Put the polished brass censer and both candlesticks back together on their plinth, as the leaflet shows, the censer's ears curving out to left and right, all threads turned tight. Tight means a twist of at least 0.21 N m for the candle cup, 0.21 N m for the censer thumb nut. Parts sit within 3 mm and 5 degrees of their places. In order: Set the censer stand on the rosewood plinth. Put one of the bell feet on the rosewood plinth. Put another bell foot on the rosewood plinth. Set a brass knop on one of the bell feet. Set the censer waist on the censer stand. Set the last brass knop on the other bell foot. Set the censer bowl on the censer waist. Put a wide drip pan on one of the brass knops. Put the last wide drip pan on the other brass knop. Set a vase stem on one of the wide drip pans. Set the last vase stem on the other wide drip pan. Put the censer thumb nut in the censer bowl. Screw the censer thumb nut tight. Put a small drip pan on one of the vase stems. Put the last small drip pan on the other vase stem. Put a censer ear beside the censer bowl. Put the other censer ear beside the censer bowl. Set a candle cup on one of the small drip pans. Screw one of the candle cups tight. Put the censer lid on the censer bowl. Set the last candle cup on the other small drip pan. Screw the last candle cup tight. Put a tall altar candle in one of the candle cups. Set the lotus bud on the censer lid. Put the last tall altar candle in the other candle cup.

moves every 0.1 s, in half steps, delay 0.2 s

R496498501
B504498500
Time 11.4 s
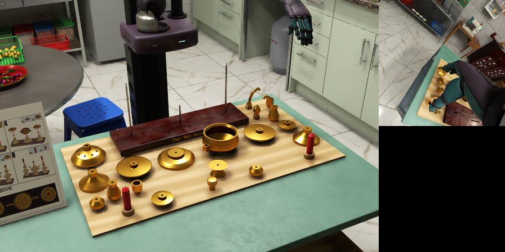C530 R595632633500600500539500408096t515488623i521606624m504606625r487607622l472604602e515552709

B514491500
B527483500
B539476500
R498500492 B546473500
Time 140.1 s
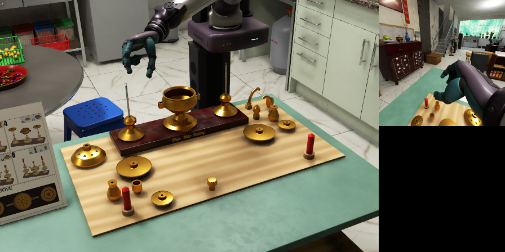C530 R461616524498566425415460467026t515518625i515575625m506543574r490541566l478539560e546571632

R453540545509550481500e481490505
R479540539520542479500e480484509
R509534532527532474500e481478513
R533520522531520473500e483474515
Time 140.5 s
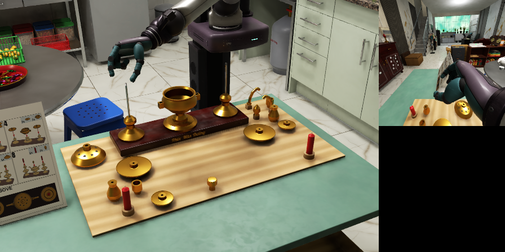C530 R451622531482569430405469494026t515518625i515575625m506543574r490541566l478539560e543569632

R550508515531510473500e485474518
R557500510531500475500e485476516
R560496507527494476500e487478514
R558492506522492478500e490482512
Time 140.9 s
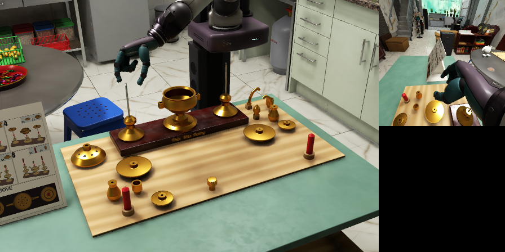C530 R457626534488582444401484498026t515518625i515575625m506543574r490541566l478539560e541566635

R550492505518492481500e492486511
R538494505513492486500e493492507
R524496504508494491500
R511496504
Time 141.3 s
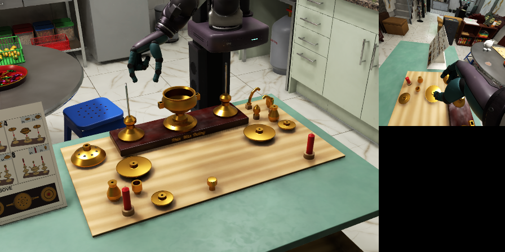C530 R468625535502590456400498492026t515518625i515575625m506543574r490541566l478539560e539562637

hold
hold
hold
R492522499500496500500
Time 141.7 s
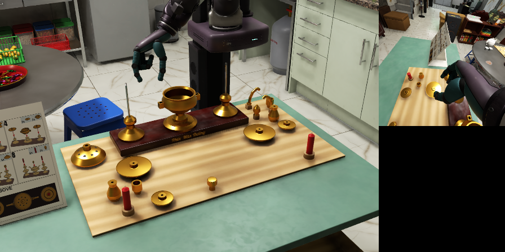C530 R469625536504591458400500491026t515518625i515575625m506543574r490541566l478539560e538561638

R485546495500490500500
R475578491500484500500
R470596488500480500500
R465610490500478500500
R464612487500478502500
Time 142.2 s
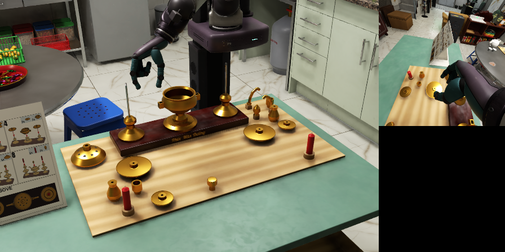C530 R467632534506591458401500486026t515518625i515575625m506543574r490541566l478539560e536564636

R464612487500478502500
R466610488500478500500
R466610488500478500500
R466610488498478500500
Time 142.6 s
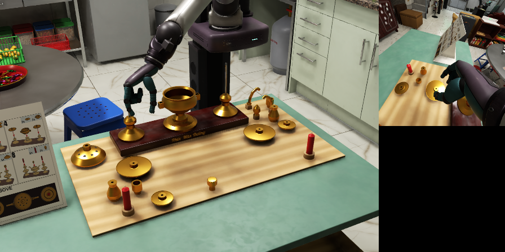C530 R461655531512591460404500471026t515518625i515575625m506543574r490541566l478539560e522574630

R466610488498478500500
R468604488498478500500
R477584492
R488560498
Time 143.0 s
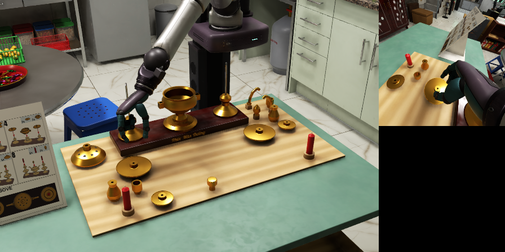C530 R455675529518591463409500458026t515518625i515575625m506543574r490541566l478539560e508586628

R498532500
R500512502500498500500
hold
R499498504
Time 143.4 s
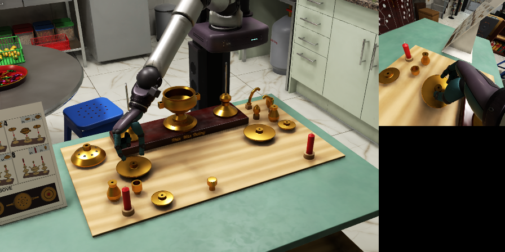C530 R452686528519591463411500454026t515518625i515575625m506543574r490541566l478539560e504593627

hold
R502500502t500506500i500496500
R502512502
R502526502t500506500i500495500
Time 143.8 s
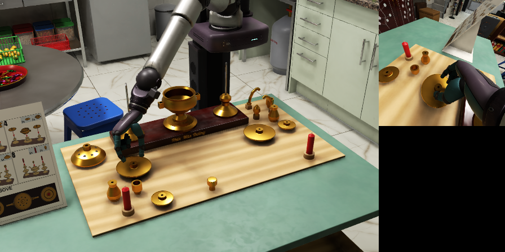C530 R452686528520591463412500453025t515519625i515575625m506543574r490541566l478539560e503593627

R502532502t500505500i500495500
R502528502t500505500
R501516504t500505500i500495500
Rt500505500i500495500
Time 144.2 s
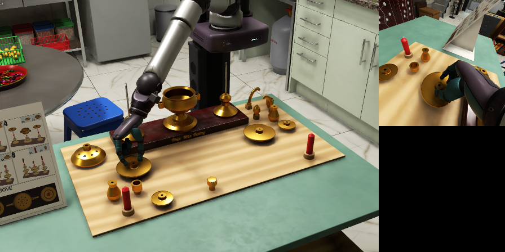C530 R452691528520591463412500453015t515526625i515569625m506543574r490541566l478539560e503597626

Rt499500500i500495500
Ri500495500
Rt500503499i500499499
Rt501510498i501493498m500500499r500500499l501500499
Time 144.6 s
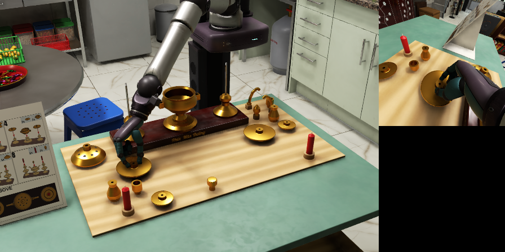C530 R452692528520591463412500453011t515528625i515564626m506543574r490541566l478539560e503597626

Rt501516496i502487496m500500497r500500497l501500497
Rt501519495i502483495
Rt501515496i502486496m500500497r500500497
Rt500507498i500493498m500500497r500500497l501500498
Ri501493498m500500497l501500498
